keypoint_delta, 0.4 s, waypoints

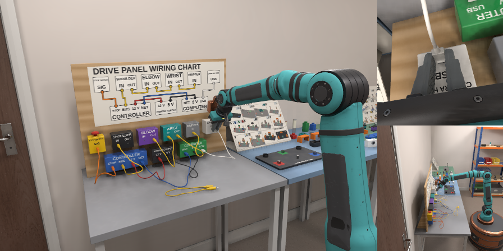R 129 351 1311, -24 81 54, -92 0 -40, 15. Camera 517, -1 24 97, 100 4 0

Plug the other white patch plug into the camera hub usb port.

R496500508486500494514500506
